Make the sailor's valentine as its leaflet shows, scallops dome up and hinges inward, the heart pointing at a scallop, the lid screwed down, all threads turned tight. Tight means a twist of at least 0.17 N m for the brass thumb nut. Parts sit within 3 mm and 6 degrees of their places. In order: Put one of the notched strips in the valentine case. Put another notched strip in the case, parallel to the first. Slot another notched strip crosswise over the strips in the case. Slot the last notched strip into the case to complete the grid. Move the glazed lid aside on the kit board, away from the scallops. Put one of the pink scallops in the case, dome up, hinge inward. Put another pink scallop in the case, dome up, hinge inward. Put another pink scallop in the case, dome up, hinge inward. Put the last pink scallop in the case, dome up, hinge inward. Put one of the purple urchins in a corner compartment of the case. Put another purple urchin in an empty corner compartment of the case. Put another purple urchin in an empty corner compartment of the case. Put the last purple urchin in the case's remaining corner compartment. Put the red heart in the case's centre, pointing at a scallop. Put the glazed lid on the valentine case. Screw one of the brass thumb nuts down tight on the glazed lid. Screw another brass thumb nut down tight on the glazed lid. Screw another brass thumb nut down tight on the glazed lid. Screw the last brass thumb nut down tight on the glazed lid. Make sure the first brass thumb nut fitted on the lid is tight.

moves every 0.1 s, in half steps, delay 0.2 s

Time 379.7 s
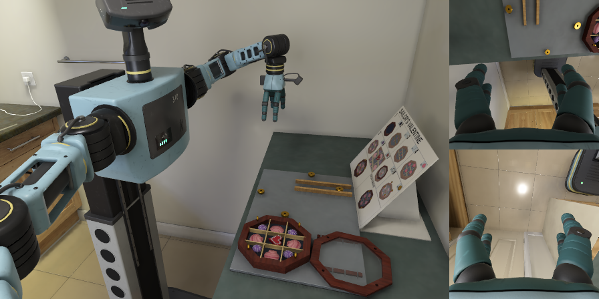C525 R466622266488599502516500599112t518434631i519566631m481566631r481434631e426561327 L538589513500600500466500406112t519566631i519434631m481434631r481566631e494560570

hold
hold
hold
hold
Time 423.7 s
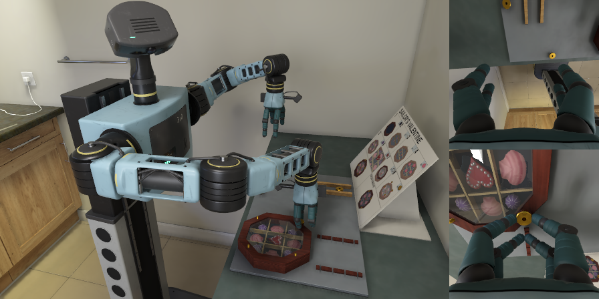C525 R553645432508600497534500594020t518482631i519518631m481507628r481494628e496577379 L539605514500600500466500406106t519561631i519439631m481439631r481561631e494574570

R499498512500408500500t500496500i500505500m500505500r500495500
R498498516500380500500t500493500i500506500m500512502r500487502
R494498519502370500500t500497499i500503499m500512502r500487502
R490500517502366500500t500499500i500501500m500510502r500489502
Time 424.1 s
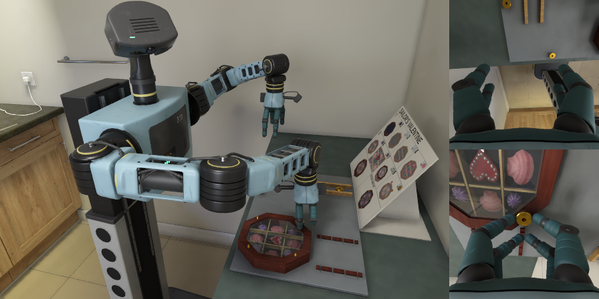C525 R553645433508600499509501600026t518479631i519521631m481510628r481491628e496577379 L539605514500600500466500406106t519561631i519439631m481439631r481561631e494574570

R487500515502366500500m500506501
R483500514500366498500m500504501r500496501
R481498510500366498500
R479498506500366500500
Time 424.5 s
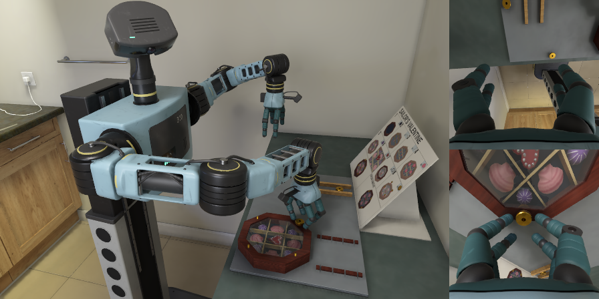C525 R552645437506600505436500577032t518476631i519524631m481522630r481478630e496578379 L539605514500600500466500406106t519561631i519439631m481439631r481561631e494574570

R478498502500366500500
R478498500500366500500
R478498496502366500500
R479498490500366500500
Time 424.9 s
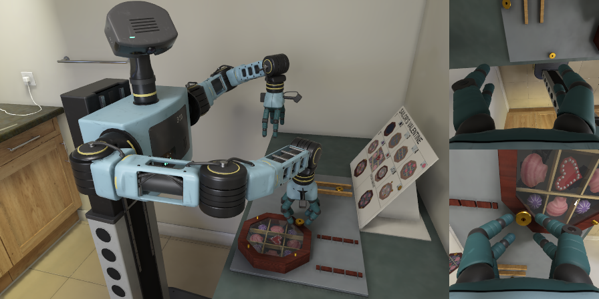C525 R549645438501600508401500517032t518476631i519524631m481524631r481476631e496579379 L539605514500600500466500406106t519561631i519439631m481439631r481561631e494574570

R481500488500366500500
R484500483500366500500
R486500483500366500500
R490498481500366500500
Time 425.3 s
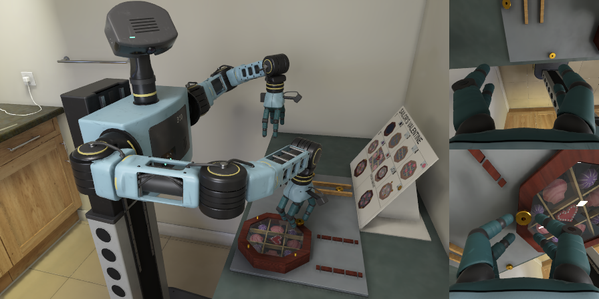C525 R545644437495600506426500433032t518476631i519524631m481524631r481476631e495580379 L539605514500600500466500406106t519561631i519439631m481439631r481561631e494574570

R494498480500366500500
R498498478500366500500
R502498480500366500500
R506498479500366500500
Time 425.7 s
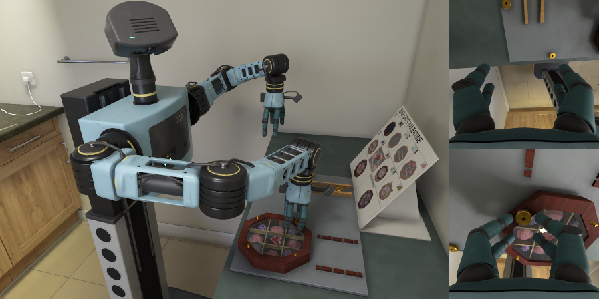C525 R544645434492600500497500400032t518476631i519524631m481524631r481476631e496580379 L539605514500600500466500406106t519561631i519439631m481439631r481561631e494574570

R508498483500366500500
R513500487500366500500
R515500488500366500500
R517500492500366500500
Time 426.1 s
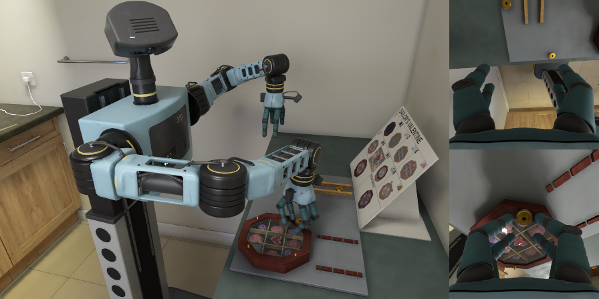C525 R545644431494600494570500428032t518476631i519524631m481524631r481476631e496579379 L539605514500600500466500406106t519561631i519439631m481439631r481561631e494574570

R516498496500366500500
R516498500500368500500
R514498503500374500500
R510498503500412500500
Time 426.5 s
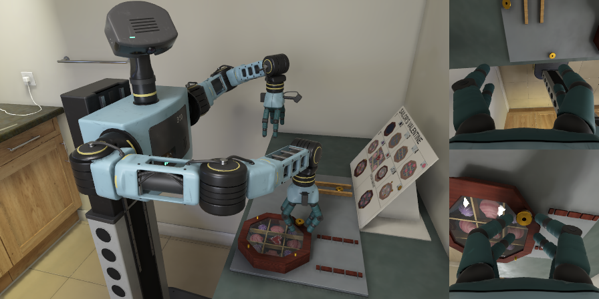C525 R549645429500600492600500500032t518476631i519524631m481524631r481476631e496578379 L539605514500600500466500406106t519561631i519439631m481439631r481561631e494574570

R504498502500454500500
hold
hold
R498500498
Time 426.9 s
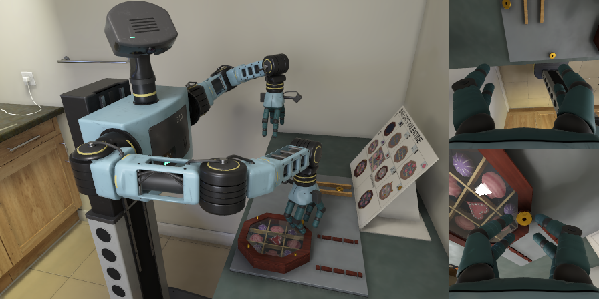C525 R551644430504600493583500555032t518476631i519524631m481524631r481476631e496578379 L539605514500600500466500406106t519561631i519439631m481439631r481561631e494574570

Rt500505500i500494500m500494500r500506500
Rm500490500r500510500
R496498498500504500500t500505500i500494500m500495500r500505500
Rt500505500i500494500m500495500r500505500
R496498496500506500500t500501500i500498499m500499500r500501500
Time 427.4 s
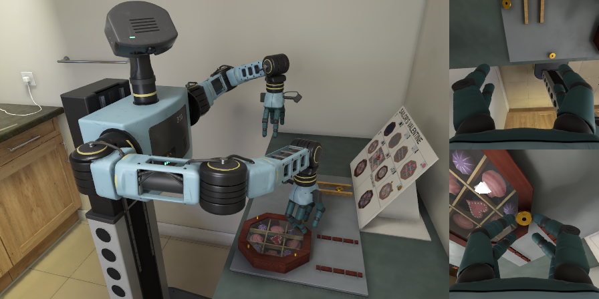C525 R551645430504600493583500556025t518480631i519521631m481519631r481481631e496578379 L539605514500600500466500406106t519561631i519439631m481439631r481561631e494574570

R496498496500510500500t500506498i500489496m500491497r500509497
R496500496500516500500t500511495i500481492m500484493r500516493
R494500497500530500500t500514494i500476489m500480490r500520490
R491498495500548498500m500486493r500514493
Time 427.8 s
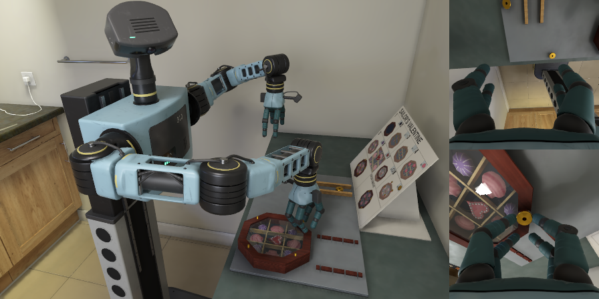C525 R551644430504600493585501553021t518482631i519519632m481514630r481486630e496578379 L539605514500600500466500406106t519561631i519439631m481439631r481561631e494574570

R485498495500580498500t500515494i500475489m500488494r500512494
R481498496500610500500
R478498500500630500500
R478498502500638500500
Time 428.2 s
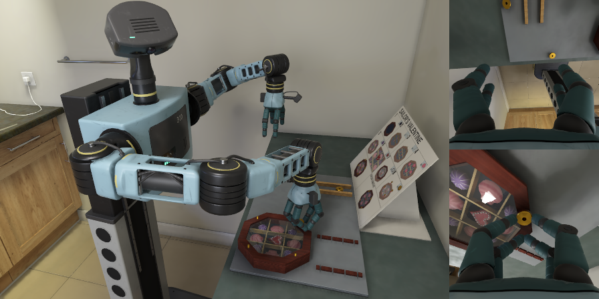C525 R550645429502600492596500529018t518483630i519518631m481506627r481494627e496578379 L539605514500600500466500406106t519561631i519439631m481439631r481561631e494574570

R479498506500638500500
R481498510500638500500
R483498514500638500500
R487498515500640500500
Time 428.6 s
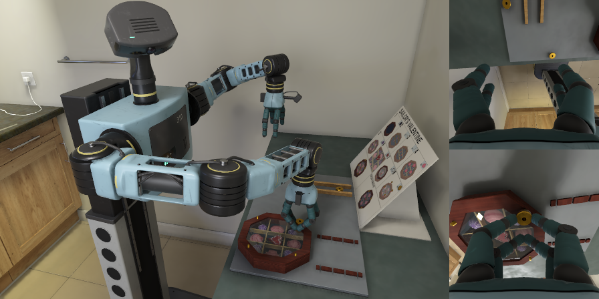C525 R546645430496600493588500452018t518483630i519518631m481506627r481494627e496579379 L539605514500600500466500406106t519561631i519439631m481439631r481561631e494574570

R490498517500640498500
R494498519500640500500
R500498518500638500500
R504498518500638500500
